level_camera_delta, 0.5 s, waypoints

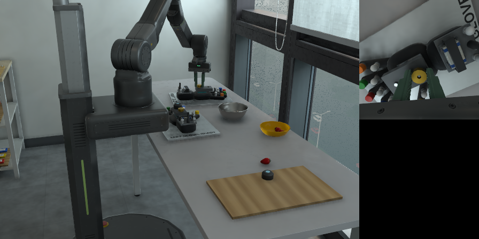R 102 550 1978, 0 100 0, -97 0 25, 25. Base. Camera 637, 0 35 94, 100 0 0

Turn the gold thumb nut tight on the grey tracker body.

R500500500500634500476 B500500500
